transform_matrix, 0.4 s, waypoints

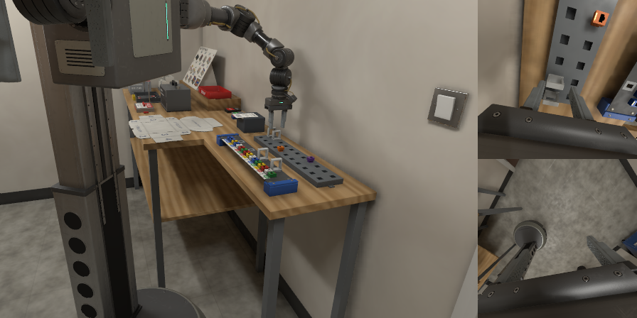R 329 -559 448, 0 0 -100, 0 -100 0, 110. L 401 576 87, 0 0 -100, -82 -58 0, 47. Base. Camera 558 -823 479, -21 91 -37, 97 24 3
right matrix: 1.000 0.000 0.000 0.329 0.000 -1.000 0.000 -0.559 0.000 0.000 -1.000 0.448; gripper: 0.110
left matrix: 0.578 -0.816 -0.001 0.401 -0.816 -0.578 -0.004 0.576 0.003 0.003 -1.000 0.087; gripper: 0.047
base: 0.000 0.000 0.000

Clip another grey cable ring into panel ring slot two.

right matrix: 1.000 0.000 0.000 0.329 0.000 -1.000 0.000 -0.560 0.000 0.000 -1.000 0.447
left matrix: 0.578 -0.816 0.000 0.402 -0.816 -0.578 0.000 0.582 0.000 0.000 -1.000 0.085
